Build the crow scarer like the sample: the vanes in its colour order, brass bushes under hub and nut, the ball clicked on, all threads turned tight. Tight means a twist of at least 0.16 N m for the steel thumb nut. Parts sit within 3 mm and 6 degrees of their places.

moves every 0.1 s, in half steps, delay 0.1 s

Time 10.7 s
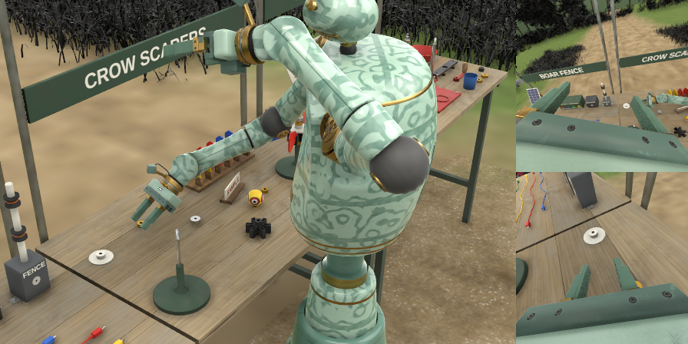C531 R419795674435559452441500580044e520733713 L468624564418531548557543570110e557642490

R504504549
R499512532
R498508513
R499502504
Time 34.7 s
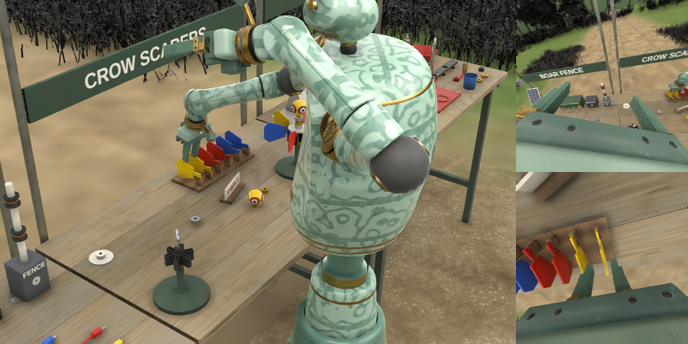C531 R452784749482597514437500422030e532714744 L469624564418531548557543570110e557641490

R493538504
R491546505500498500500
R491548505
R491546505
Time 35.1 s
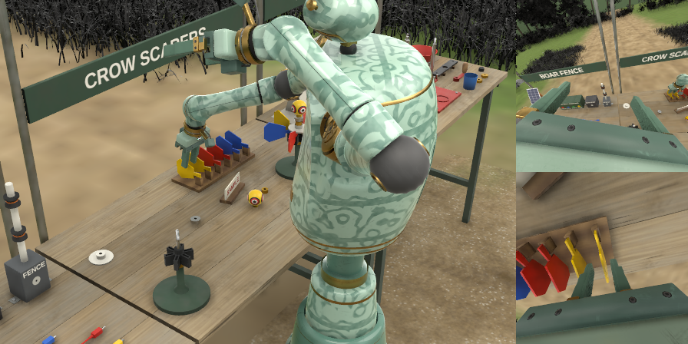C531 R450792750482597514438500421030e529718739 L468624564418531548557543570110e557641490

R493540504500500500485
R494526502
R498512501
R501504502
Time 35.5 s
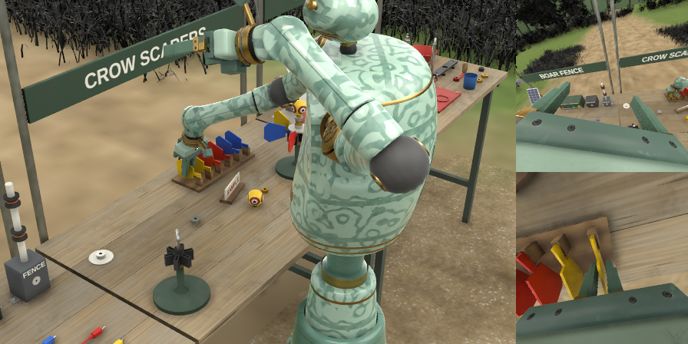C531 R449800750483598513438500421015e526720736 L468624564418531548557543570110e557641490

hold
hold
R500498500500500500485
hold
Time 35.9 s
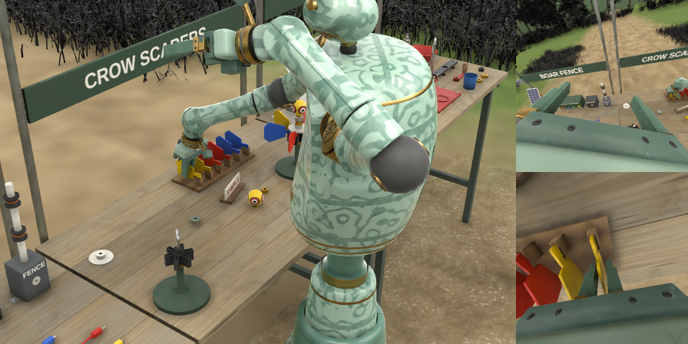C531 R449800751482597514438500421015e526720736 L469624564418531548557543570110e557641490

hold
hold
R500496500
R500478500
R501456498
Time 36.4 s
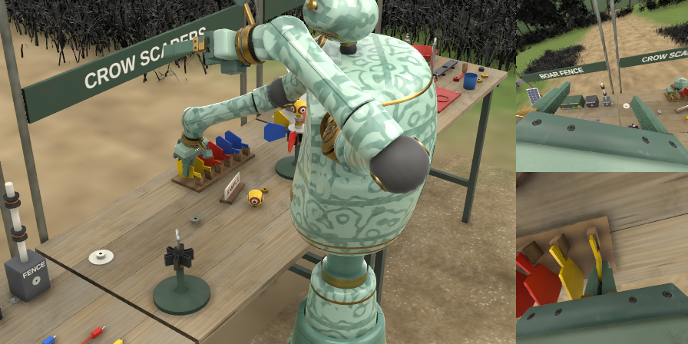C531 R449800751482598514438500421003e526720736 L468624564418531548557543570110e557641490

R500444487
R498440471
R494442443500500500500
R491444419
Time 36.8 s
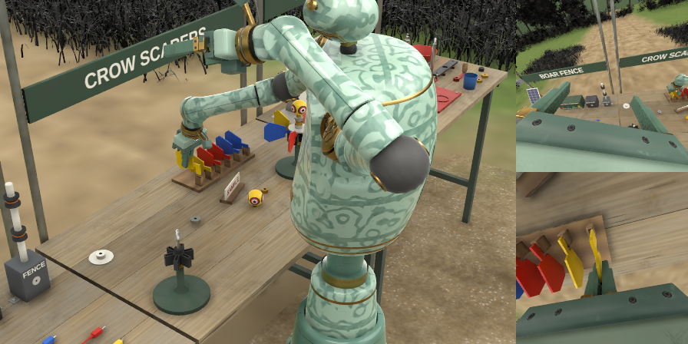C531 R448787746482597514438500421003e529717740 L469624564418531548557543570110e557641490

R491454405
R489460397500500500500
R489466397
R490470395501500502500
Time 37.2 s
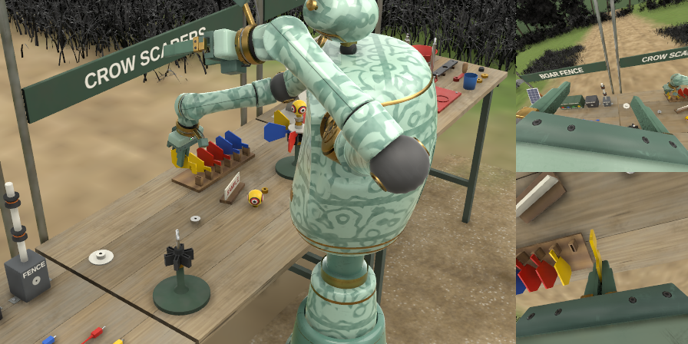C531 R446778728482597514438500421003e526718738 L469624564418531548557543570110e557641490

R490474395
R490474395
R490474395500500500500
R490476395
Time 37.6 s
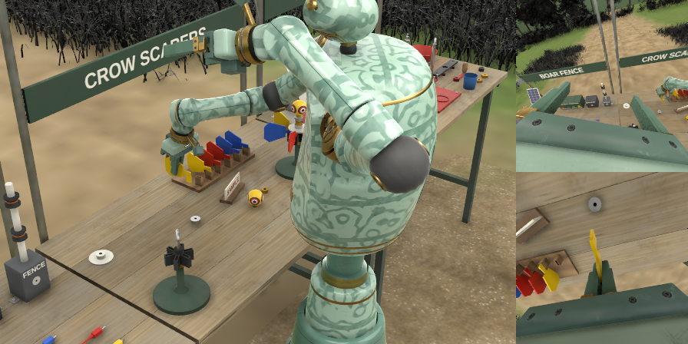C531 R444771701481597515438500422003e516722727 L469624564418531548557543570110e557641490

R492478394
R492480394501500502500
R492482394
R492482394
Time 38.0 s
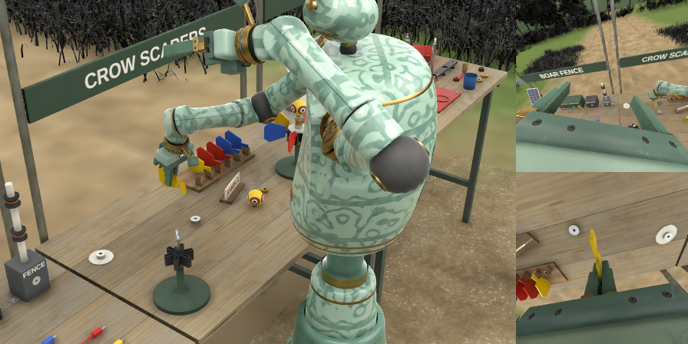C531 R442766678480597516438500422003e507725712 L468624564418531548557543570110e557641490

R493482392500500500500
R493484390
R493486392501500502500
R496490393
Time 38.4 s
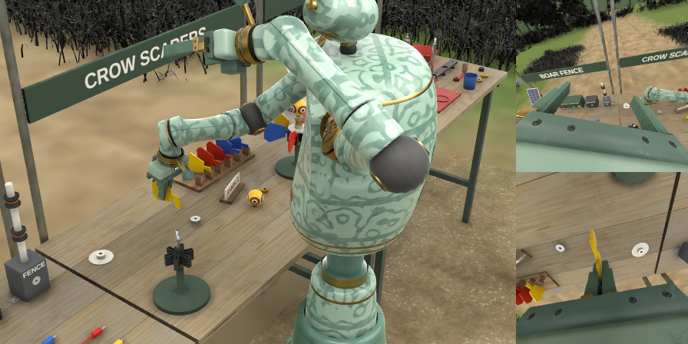C531 R440763654480597516438500422003e499724694 L468624564418531548557543570110e557641490

R500494392
R501498398501498502500
R504506415
R505508440
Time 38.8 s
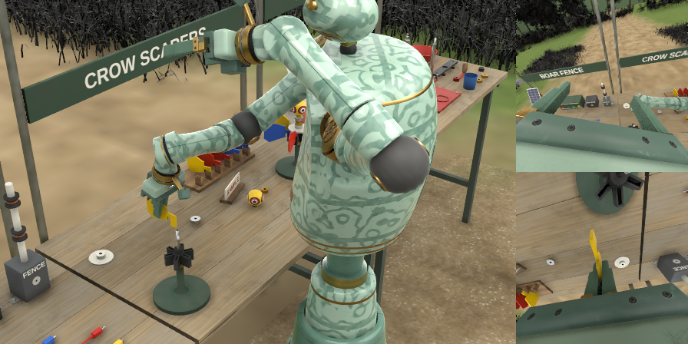C531 R440762631479596517438501421003e496721675 L468624564418531548557543570110e557641490

R505506467
R502502491
hold
hold
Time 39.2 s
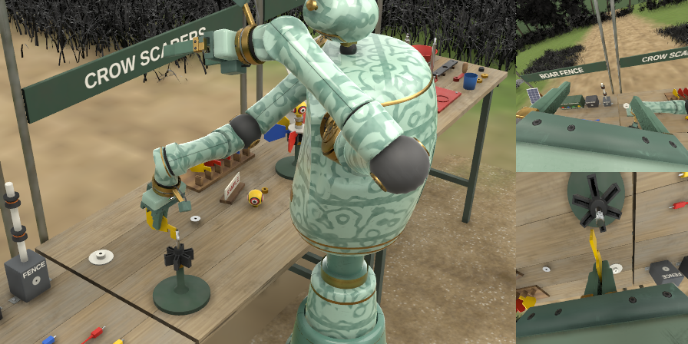C531 R440763625479596517438500421003e496720672 L468624564418531548557543570110e557641490

R497502484501502502500
R495504470504502505500
R496506478507500510500
R496510493508500512500
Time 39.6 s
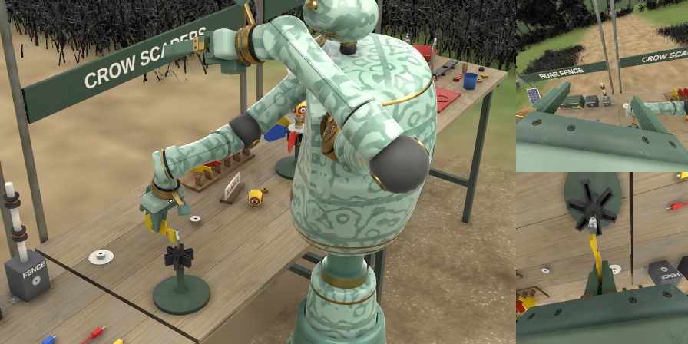C531 R440764621477596518438500422003e496719669 L468624564418531548557543570110e557641490

R500512500504500507500
R502512501
R504512499497500497500
R503512497494500493500
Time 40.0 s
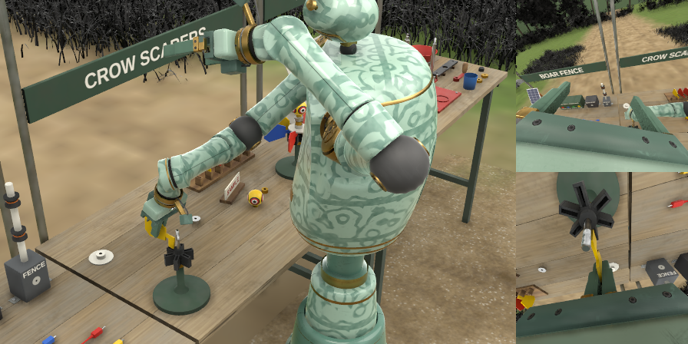C531 R439767621472594521438499422003e497719668 L469624564418531548557543570110e557641490

R502514499493500490500
R501516502490500488500
R502512499
hold
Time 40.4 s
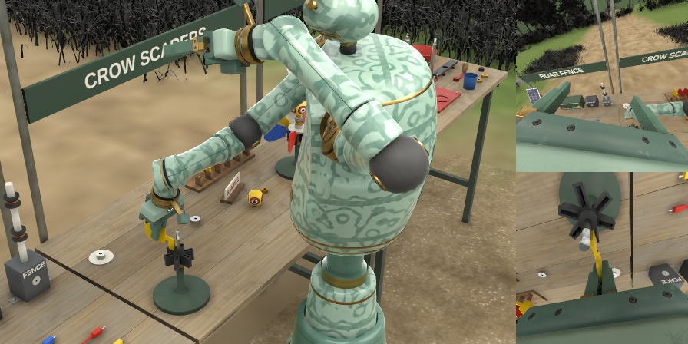C531 R439770621479597516437499422003e496719668 L468624564418531548557543570110e557642490

hold
hold
R502512499499500496500
R502524499496500495500
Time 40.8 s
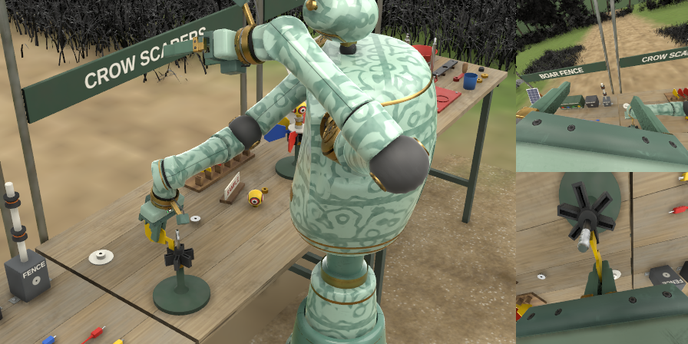C531 R439770621479596516438499422003e496719668 L468624564418531548557543570110e557641490

R501520498
R501512498499496498510
R497504490500484500500
R491498482500470500500
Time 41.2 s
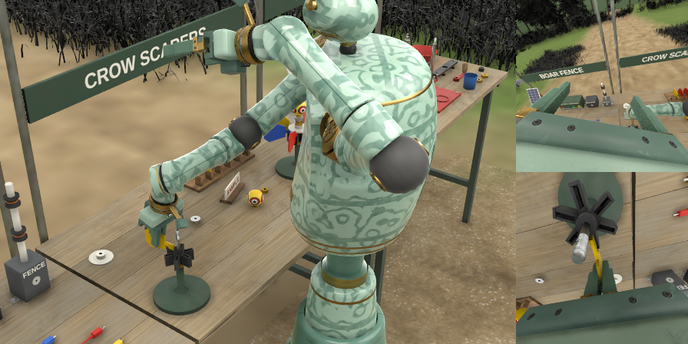C531 R439775620481597514440500420013e496719668 L468624564418531548557543570110e557641490

R487496479500464500500e487484500
R487498479500462500500e488484501
R490498480500462500500e494490500
R493498477498462501500e497492497
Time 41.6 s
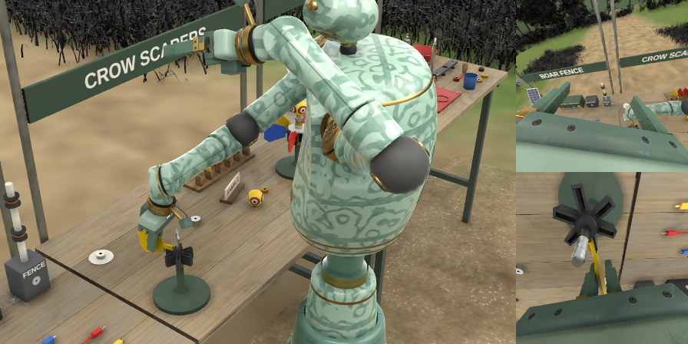C531 R437774616478597510460500408013e494716667 L468624564418531548557543570110e557642490

R495498476498462501500
R497498476500462500500
R497500476500464500500
R500500477500464500500
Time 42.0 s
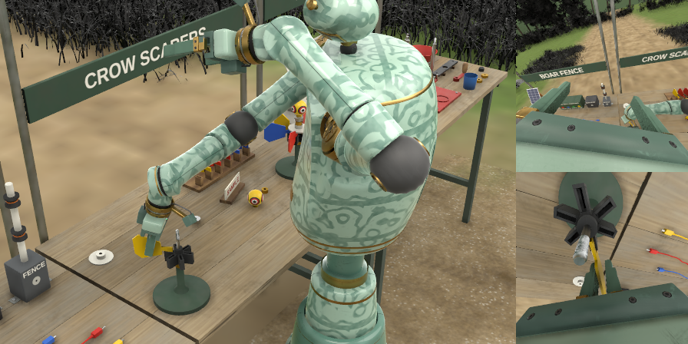C531 R435774611476597503489500401013e493714666 L469624564418531548557543570110e557641490

R503500476500462500500
R503498476498462501500
R505498476498462501500
R506498477500464500500
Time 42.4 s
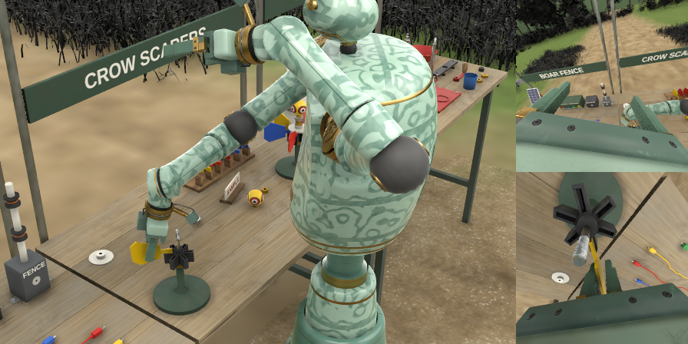C531 R436774606477597495517499402013e493713665 L469624564418531548557543570110e557641490

R508498477500464500500
R509498481500464500500
R507500490500478500500
R503500497
